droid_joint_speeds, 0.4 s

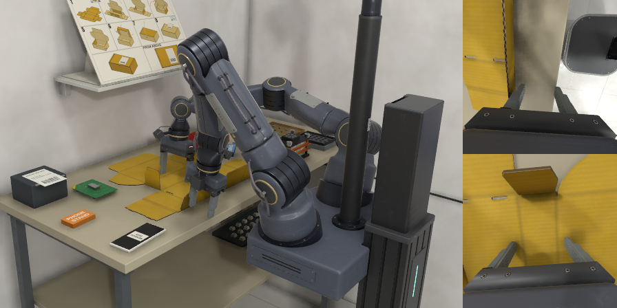R joints 6 78 54 58 -68 77 -46, 605 -6 876, 0 14 -99, 100 1 0, 99. L joints -4 29 12 132 -65 30 -18, 360 141 886, 18 0 -98, -98 0 -18, 60. Torso joints 531. Base. Camera -617 1252 1604, 58 -74 -35, -78 -62 2

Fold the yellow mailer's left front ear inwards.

[0.00, 0.00, 0.00, 0.00, 0.00, 0.00, 0.00, 0.09, 0.18, 0.21, 0.17, -0.44, 0.24, 0.22, -0.39, 0.45, -0.001, 0.000, 0.000, 0.000]
